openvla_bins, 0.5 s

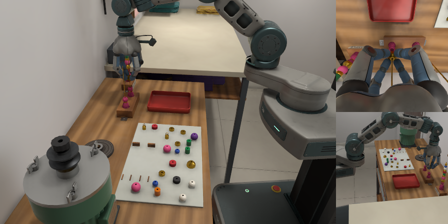R -153 -146 1041, -1 85 53, -76 34 -55, 19, tips 0 -19 158, 20 0 157, 0 19 158, -18 0 157. Base. Camera 555, 1 -85 -53

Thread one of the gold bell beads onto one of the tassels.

128 130 129 128 128 128 6 128 128 128 129 128 128 128 129 128 127 128 128 128 128 128
